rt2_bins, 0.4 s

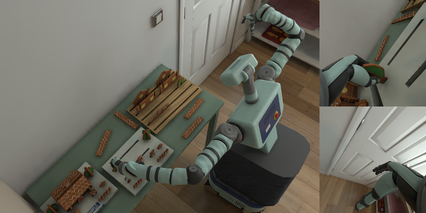R 379 -410 295, 0 0 -100, 87 -50 0, 81, tips 13 -10 103, 18 89 104, 3 90 105. L 538 653 66, 22 11 -97, -97 14 -20, 4, tips 12 -32 105, 17 -49 105, 3 -48 105. Base. Camera -87 1036 1647, 35 -43 -83, -81 -58 -4

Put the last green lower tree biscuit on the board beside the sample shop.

0 128 128 128 128 128 128 0 128 128 128 128 128 128 128 128 128 128 127 125 123 137 126 255 128 128 128 128 128 128 128 128 128 128 128 128
